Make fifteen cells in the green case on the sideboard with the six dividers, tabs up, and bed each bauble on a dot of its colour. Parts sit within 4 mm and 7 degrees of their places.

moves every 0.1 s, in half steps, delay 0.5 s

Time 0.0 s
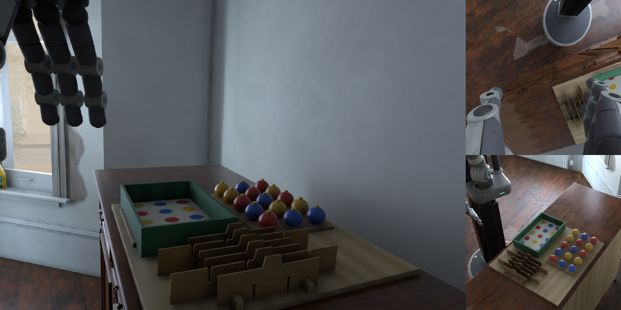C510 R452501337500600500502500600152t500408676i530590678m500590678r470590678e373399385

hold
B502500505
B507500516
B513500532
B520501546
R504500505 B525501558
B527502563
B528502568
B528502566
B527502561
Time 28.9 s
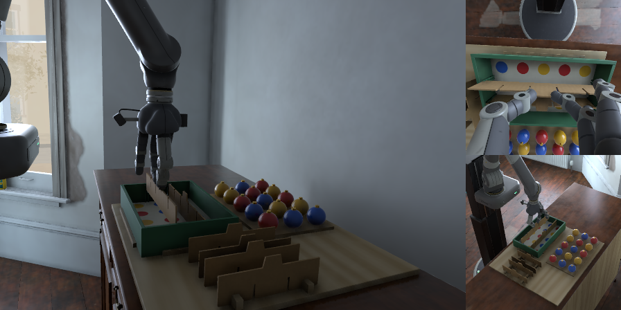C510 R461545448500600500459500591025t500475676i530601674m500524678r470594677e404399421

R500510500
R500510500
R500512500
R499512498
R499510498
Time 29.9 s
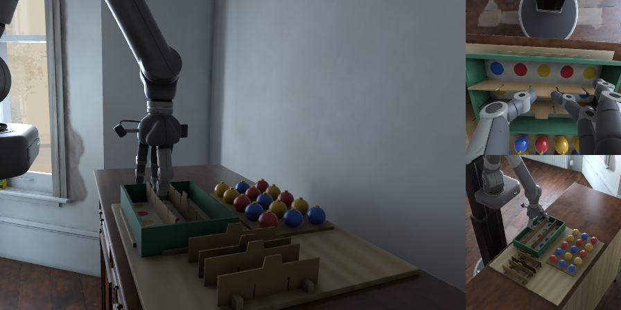C510 R461551448500600500459500591025t500475676i530601674m500524678r470594677e410401422

R500502500
hold
hold
Rt500504499m500493498
Rt500501500m500499500
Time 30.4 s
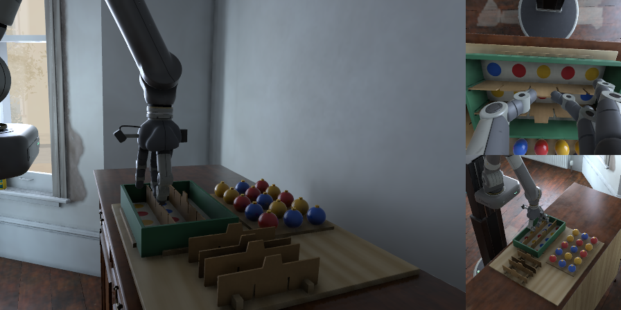C510 R461554448500600500459500591025t500475676i530601674m500524678r470594677e412402422

Rt500499500m500501500
Rt500497500m500503500
Rt500496500m500503500
Rt500493500i500506497m500506500r500507497
Rt500494500i500513491m500506500r500517491
Ri500512492m500506500r500520488
Ri500507495r500519487
Rt500498500i500515488m500501500r500515489
R499498498m500499500r500510492
R499494498i500510492
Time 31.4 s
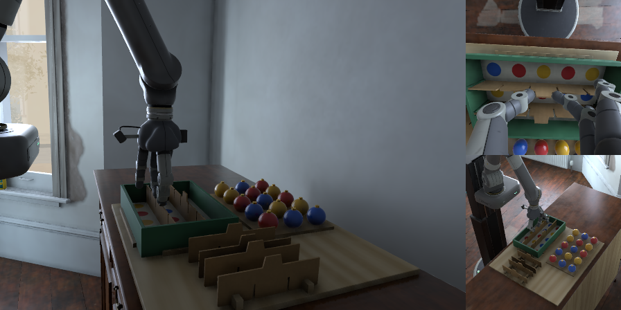C510 R461554448500600500459500591038t500469676i530608671m500530678r470601674e413402422

R500486500r500502498
R500474500i500504496
R505464496498504501500r500501499
R513458490499514503500r500501499
R523464482501524502500
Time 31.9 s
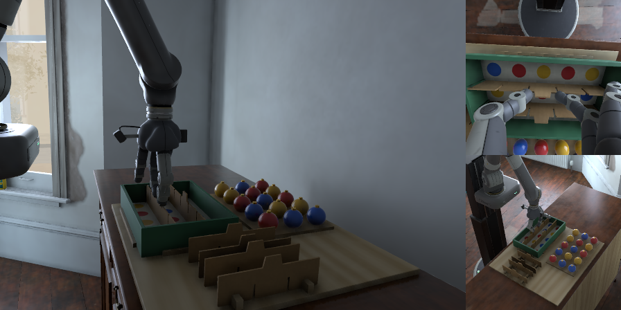C510 R461553448500600500459500591043t500466676i530620661m500532678r470623658e412402422

R532478473500532500500
R535490470500534500500
R537496469500536500500
R537500469500536500500
R537502469500536500500
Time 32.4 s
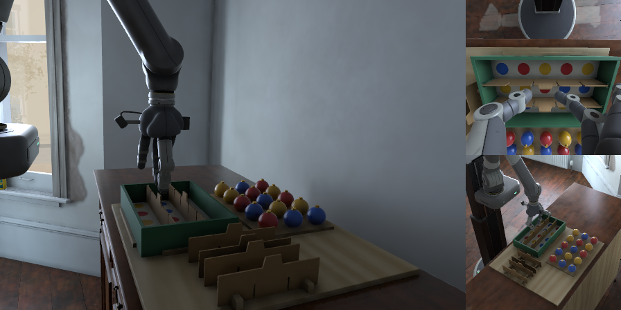C510 R464544446500600500468500595043t500466676i530624657m500532678r470624657e405399421

R537502469498536501500
R535502470498534501500
R537500469499534498500
R536500467499536498500
R534500468499536498500
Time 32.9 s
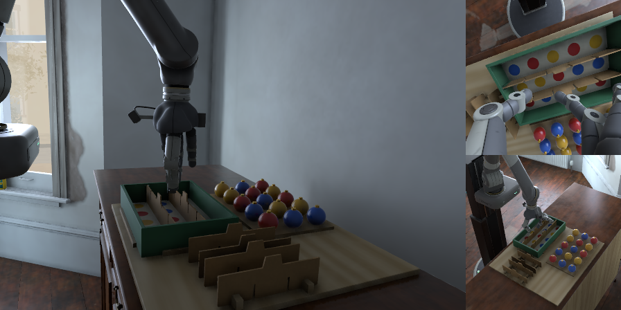C510 R473543438500600501499499600043t500466676i530624657m500532678r470625657e408400419

R535502470500536500500
R537502469500534500500
R537502469499534498500
R537502469499536498500
R537500469500536500500
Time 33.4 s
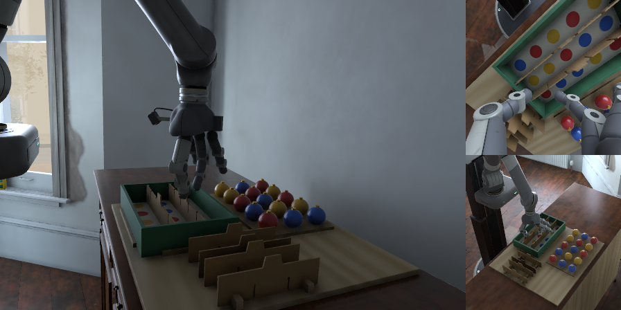C510 R484543429500600500537500593043t500466676i530624657m500532678r470625657e416403418

R537502469500536500500
R537502469500534500500
R535502470497534499500
R534500468497536499500
R532500473500532500500
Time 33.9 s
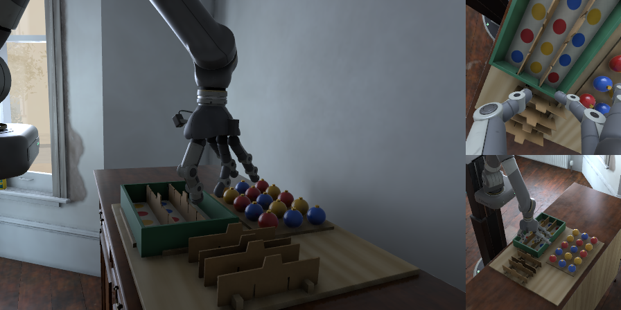C510 R493543421500600500564500577043t500466676i530624657m500532678r470625657e421406417

R527500478500526500500e517512489
R517502484499516498500e510508492
R506500493499506498500
hold
hold
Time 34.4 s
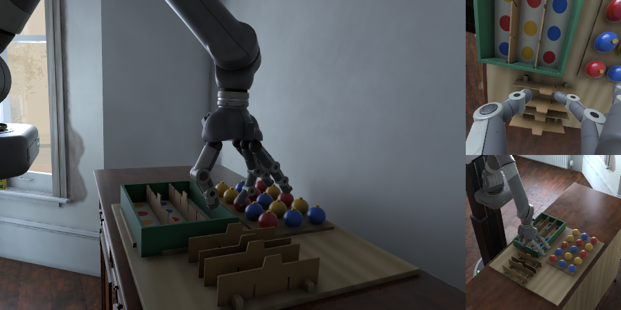C510 R504544412499600500586501551043t500466676i530624657m500532678r470625657e428410417

hold
R502516499
R500530500
R500536500
R500532500
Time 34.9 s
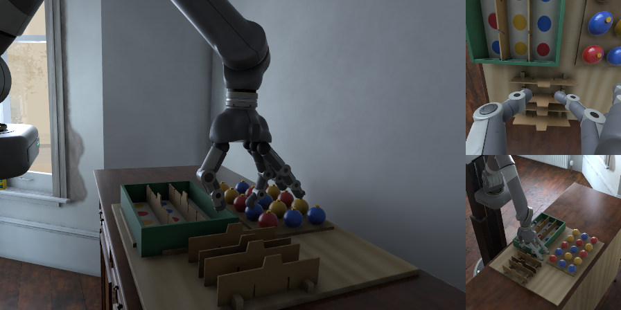C510 R507544410500600499591501541043t500466676i530624657m500532678r470625657e430412416

R498528501
R500522500
R500518500502500499500
R500512500
hold
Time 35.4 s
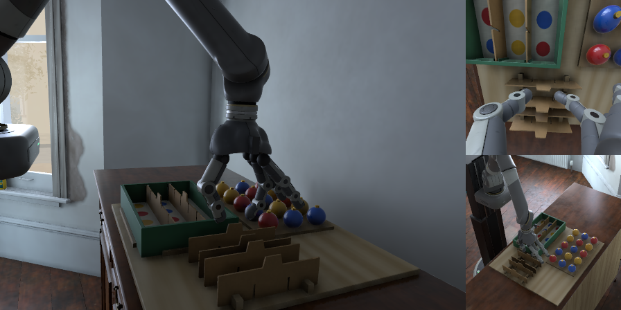C510 R507550409499600499591501541043t500466676i530624657m500532678r470625657e433414416

hold
Rt500505500m500496500
hold
Rt500505500m500496500
Rt500505500m500496500
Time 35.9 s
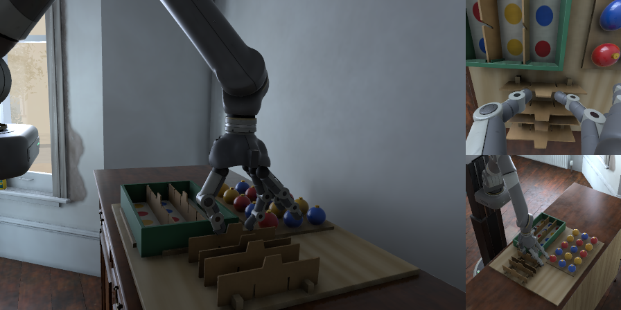C510 R507555409500600500591500541043t500466676i530624657m500532678r470625657e436417415

Rt500505500m500496500
Rt500505500m500500501
Rt500501500
Rt500502499i500499501m500495499r500498502
Rt500505498i500494505m500490497r500494505
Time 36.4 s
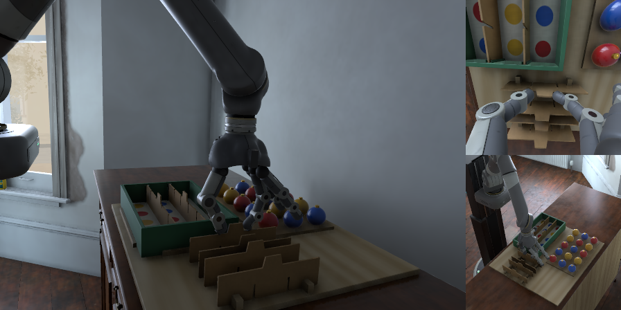C510 R507555409500600500591500542034t500471676i530624657m500528678r470625657e436417415

Rt500507498i500493506m500487496r500493506
R499496498t500507498i500492506r500492506
R499486498t500508498i500492506m500488497r500492506
R500470500i500492506r500492506
R500454500i500492505r500492505
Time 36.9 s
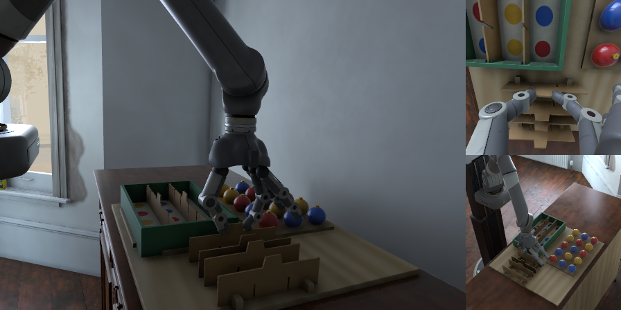C510 R507555410500600500591500542028t500474676i530624657m500526678r470624658e436417415

R500440500i500492505m500488496r500492505
R501430502i500492505r500492505
R501434502i500492505r500492505
R500448500i500492504r500492504
R500470500i500493504r500493504
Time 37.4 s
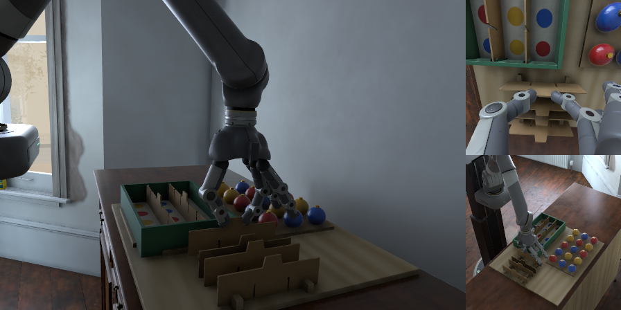C510 R507551409500600500591500542025t500475675i530612667m500524678r470612667e435415415

R500488500i500494503r500494503
hold
hold
R487500516
R474500535
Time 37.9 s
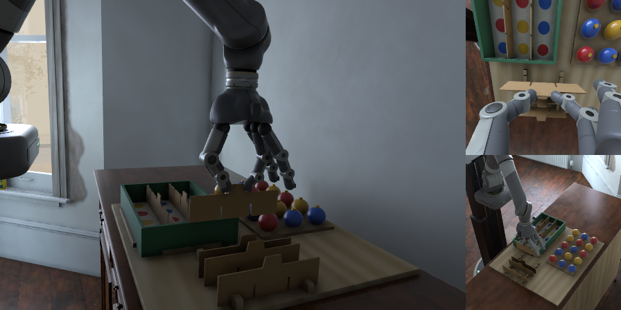C510 R507534409500600500591500541025t500475675i530599674m500524678r470599674e425409416

R459500552501500497500
R451498564
R443498572501500497500
R438500580501500497500
R435500584501500497500
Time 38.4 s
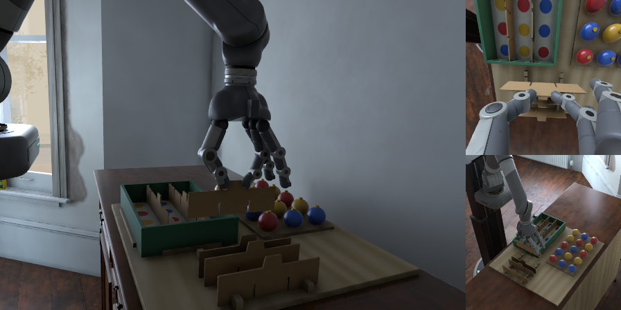C510 R505534412500600500591500542025t500475675i530595676m500524678r470595676e424408416

R434500584501500497500
R435500582504500498500
R435500582504500498500
R435500584501500497500
R437500583501500497500
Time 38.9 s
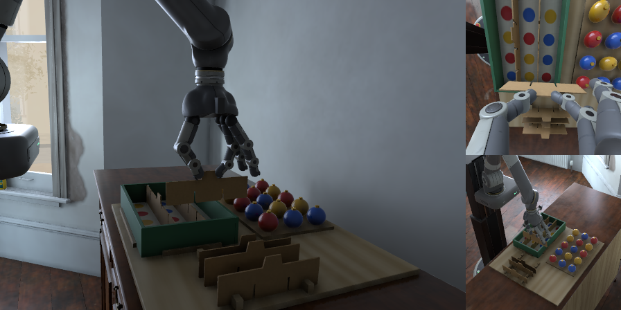C510 R490534431503600501591497541025t500475675i530595676m500524678r470595676e413403421

R439500578
R443502570502500499500
R454508561504500498500
R465512545
R479516528
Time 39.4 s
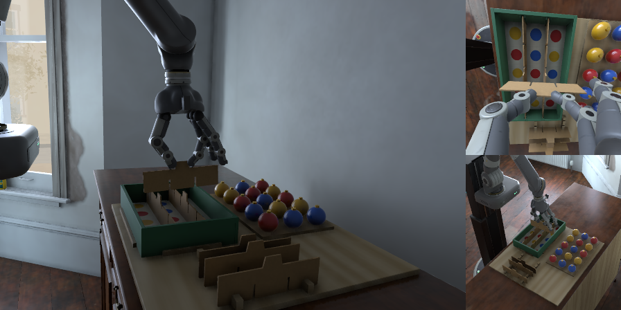C510 R472534455506600502591493541025t500475675i530595676m500524678r470595676e400398426

R488516514
R496510506
hold
hold
hold
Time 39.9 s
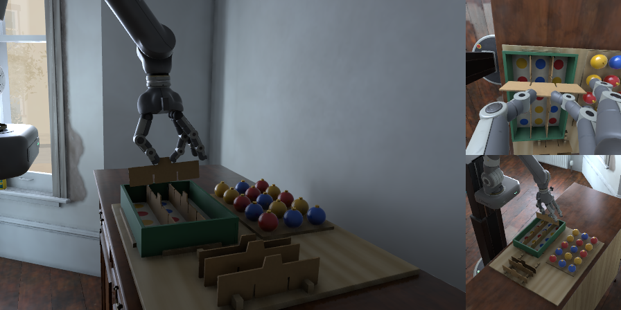C510 R459535472508600503591492541025t500475675i530595676m500524678r470595676e395397429

R499502498499500498500
R499504498
R499506498499500498500
R502510499
R500512500
R500510500
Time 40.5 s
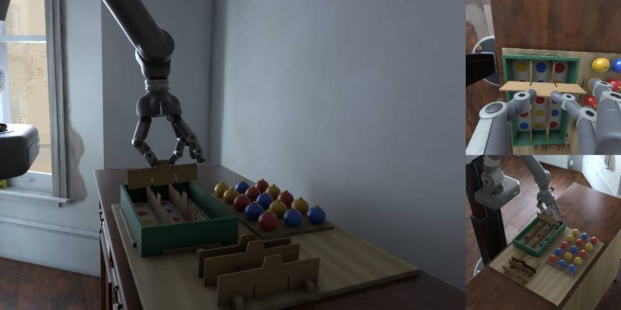C510 R458537473507600504591492541025t500475675i530595676m500524678r470595676e397398430

R500510500
R497506499
R494504496
R497504497499500503500
R503506501497500508500
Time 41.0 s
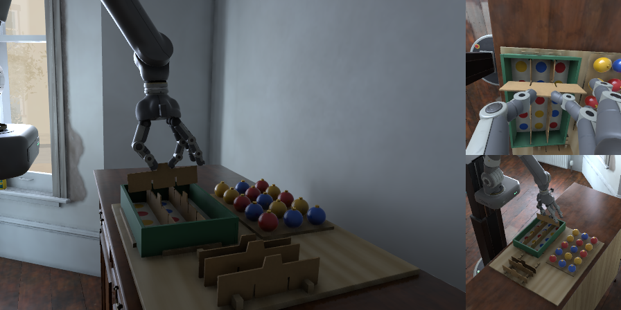C510 R458540473509600503591491541025t500475675i530595676m500524678r470595676e398398431

R508508503496500510500
R508510503496500510500
R505508502496500506500
R503508501
R501508502
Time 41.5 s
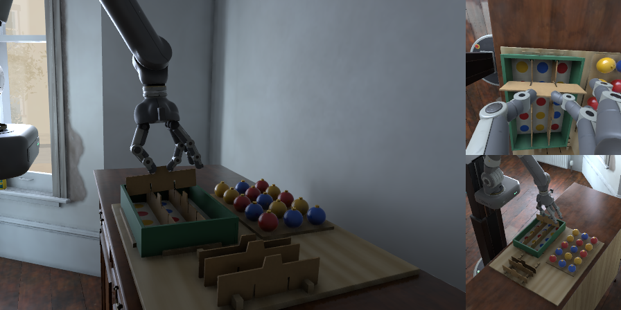C510 R457542472507600503591492541025t500475675i530595676m500524678r470595676e400399432

R500510500
R500512500
R502510499
R502510499
R500510500
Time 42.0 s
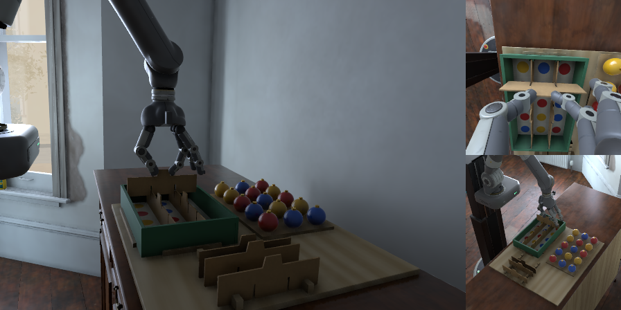C510 R459544473501600499591499541025t500475675i530595676m500524678r470595676e405401434

R498512501
R500512500
R500510500
R500510500
R500510500
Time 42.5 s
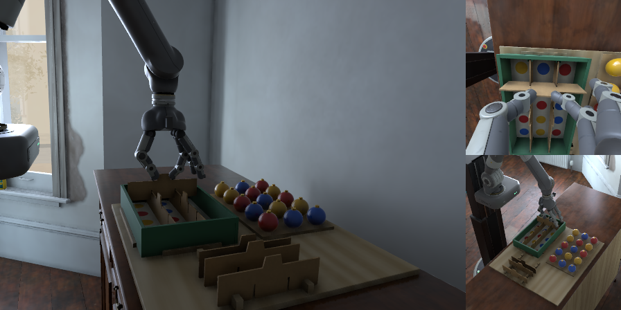C510 R459547473501600499591499541025t500475675i530595676m500524678r470595676e407402436

R500510500
R500512500
R500512500
R500510500
R500506500
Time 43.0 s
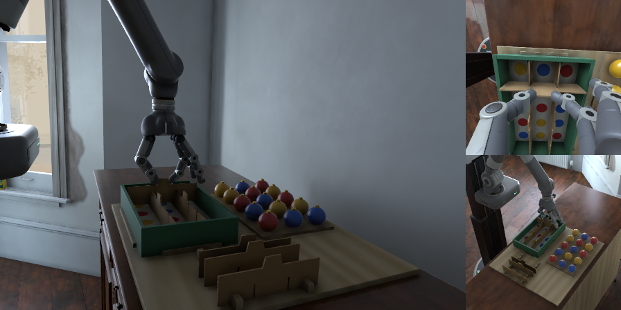C510 R459551473501600499591499541025t500475675i530595676m500524678r470595676e410403437

R499504498
hold
R500502500
hold
Rt500504499m500494499
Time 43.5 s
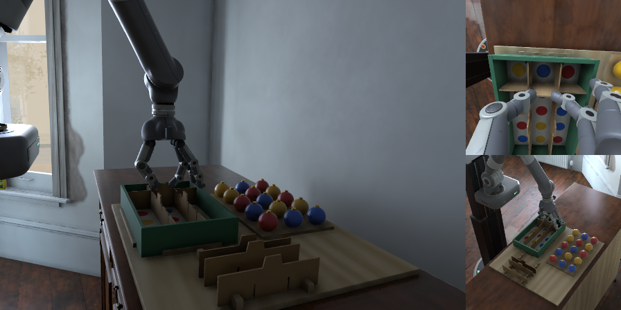C510 R459554473501600499591499541025t500475675i530595676m500524678r470595676e412404439

Rt500501500m500499500
Rt500498500m500501500
Rt500497500m500503500
Rt500496500m500504500
Rt500492500i500508496m500506500r500508496
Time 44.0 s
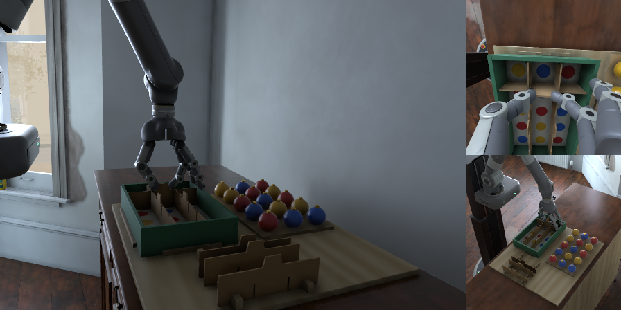C510 R459554473501600500591499541027t500475676i530595676m500525678r470595676e412404438

Rt500491501i500517491m500504500r500517491
Rt500491501i500517490m500503500r500523486
Rt500492501i500516489r500519487
Ri500512491r500510492
R499498498i500511491r500506495
R499496498i500507494r500505496
R500486500t500500501
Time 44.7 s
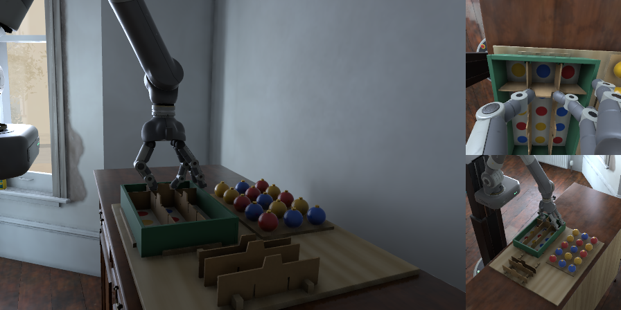C510 R459554473501600500591499541037t500470675i530603673m500530678r470603673e412404439

R500472500t500503500i500502498
R505460491r500502498
R516454476
R532462456
R546480435
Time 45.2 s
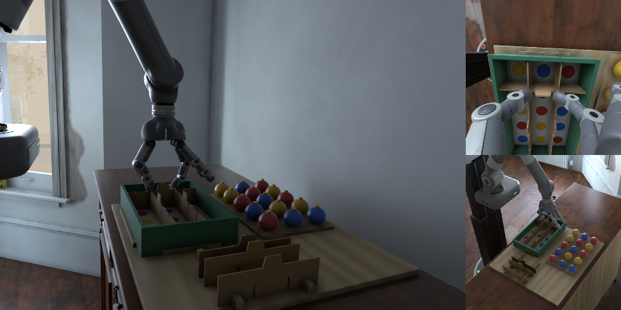C510 R459553473501600499591499541045t500463676i530622659m500531678r470623659e411404438

R556494422
R560500416
R559502414
R558502417500500500500
R560502416
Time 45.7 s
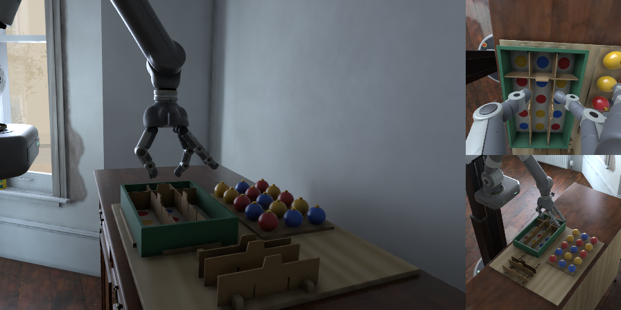C510 R462543467502600500591499541043t500465676i530624657m500531678r470623659e405401433

R559502414
R558502415
R558500417
R560500416
R560502416500500500500
